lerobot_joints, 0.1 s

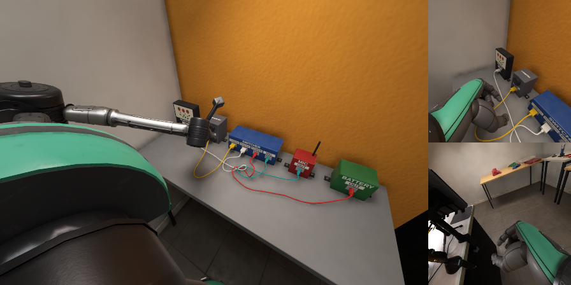R joints 38 22 -10 95 -20 -97 123, 611 -402 240, 77 -13 -63, -28 -95 -15, 10, tips 15 29 124, 15 65 125, 7 44 74, -10 40 66, -21 39 60. L joints 38 94 -54 137 28 -84 157, 415 410 179, 61 -2 -79, -2 -100 1, 18, tips 15 -24 124, 15 -70 126, 7 -43 74, -10 -40 66, -21 -39 59. Torso joints 325. Base. Head 43 38. Camera 85 59 552, 55 54 -64, 69 -73 -3
{"right_j1.pos": 37.5, "right_j2.pos": 22.3, "right_j3.pos": -10.2, "right_j4.pos": 95.3, "right_j5.pos": -20.4, "right_j6.pos": -96.8, "right_j7.pos": 122.5, "right_grip.pos": 10, "right_thumb_x.pos": 15.4, "right_thumb_y.pos": 29.3, "right_thumb_z.pos": 124.0, "right_index_x.pos": 15.5, "right_index_y.pos": 64.5, "right_index_z.pos": 125.4, "right_middle_x.pos": 6.7, "right_middle_y.pos": 43.7, "right_middle_z.pos": 74.0, "right_ring_x.pos": -9.8, "right_ring_y.pos": 40.3, "right_ring_z.pos": 65.9, "right_little_x.pos": -21.5, "right_little_y.pos": 39.0, "right_little_z.pos": 59.6, "left_j1.pos": 38.2, "left_j2.pos": 94.4, "left_j3.pos": -53.9, "left_j4.pos": 137.2, "left_j5.pos": 28.0, "left_j6.pos": -84.2, "left_j7.pos": 157.4, "left_grip.pos": 19, "left_thumb_x.pos": 15.1, "left_thumb_y.pos": -23.6, "left_thumb_z.pos": 124.1, "left_index_x.pos": 14.9, "left_index_y.pos": -70.3, "left_index_z.pos": 125.8, "left_middle_x.pos": 6.5, "left_middle_y.pos": -43.1, "left_middle_z.pos": 74.1, "left_ring_x.pos": -9.6, "left_ring_y.pos": -39.8, "left_ring_z.pos": 65.7, "left_little_x.pos": -21.2, "left_little_y.pos": -38.7, "left_little_z.pos": 59.4, "t1.pos": 324.9, "forward.pos": 0.0, "left.pos": 0.0, "turn_left.pos": 0.0, "pan.pos": 43.3, "tilt.pos": 37.6}

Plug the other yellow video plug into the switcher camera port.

{"done": true}
